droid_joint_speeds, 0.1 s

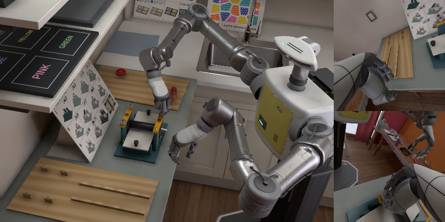R joints 94 89 -87 121 136 -59 -58, 496 -276 144, -1 -1 -100, -11 99 -1, 19, tips 16 33 134, 26 68 135, 7 66 134, -11 45 62. L joints 82 50 -63 140 62 -101 101, 527 58 183, 0 -1 -100, -100 3 0, 30, tips 15 -28 134, 25 -74 135, 7 -73 135, -11 -74 131. Torso joints 727. Base. Camera 1001 1096 1235, -29 -75 -60, -95 32 6

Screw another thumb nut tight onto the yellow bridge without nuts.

[0.12, 0.37, -0.34, 0.74, -1.53, 0.88, 2.50, 0.97, 0.000, -0.014, 0.005, 0.000, 0.000, 0.000, 0.000, 0.000, 0.000, 0.000, 0.000, 0.000, 0.00, 0.00, 0.00, -0.01, 0.00, 0.01, -0.01, 0.72, 0.000, 0.000, 0.000, 0.000, 0.000, 0.000, 0.000, 0.000, 0.000, 0.000, 0.000, 0.000, 0.000, 0.000, 0.000, 0.00]
